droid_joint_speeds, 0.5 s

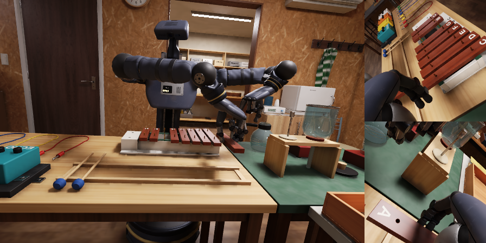R joints 92 -1 -95 57 116 -55 -38, 571 161 123, 0 0 -100, 3 100 0, 26, tips 15 27 124, 24 68 125, 6 68 125, -10 40 60, -21 40 54. L joints 114 72 -113 103 131 -73 -68, 443 294 170, 0 0 -100, 3 100 0, 37, tips 15 -21 124, 24 -73 126, 6 -73 126, -10 -40 66, -22 -39 59. Torso joints 607. Camera 1097 -71 287, -97 14 -21, 13 99 7

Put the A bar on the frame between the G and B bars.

[0.22, 0.82, -0.19, 1.44, -0.29, 0.33, 0.66, 0.88, 0.000, 0.000, 0.000, 0.000, 0.000, 0.000, 0.000, 0.000, 0.000, 0.000, 0.003, -0.006, -0.001, 0.003, -0.006, -0.01, 0.00, 0.00, 0.00, 0.00, 0.01, -0.01, 0.61, 0.000, 0.000, 0.000, 0.000, 0.000, 0.000, 0.000, 0.000, 0.000, 0.000, 0.000, 0.000, 0.000, 0.000, 0.000, 0.004]
